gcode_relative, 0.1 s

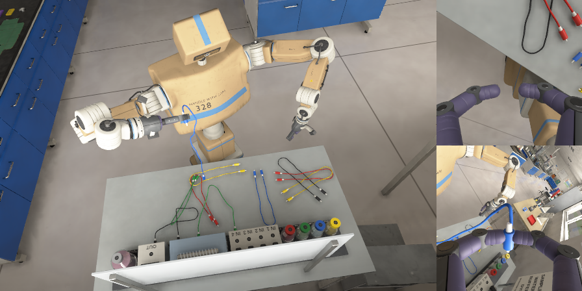R 345 -217 676, 0 94 -33, 70 23 67, 6, tips 0 -12 129, 0 10 129. L 336 292 173, -13 -3 -99, 24 -97 0, 21, tips 0 19 130, 0 -19 131. Base. Camera 891 -352 1312, -52 21 -83, 50 86 -9

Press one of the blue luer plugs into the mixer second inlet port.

T1 G91 G1 X2.5 Y1.6 Z-0.2 A0.0 B0.0 C0.0 S0.0
T2 G91 G1 X1.7 Y1.1 Z-0.9 A0.0 B0.0 C0.0 S21.6
M100 (base) 11.4 5.3 1.9
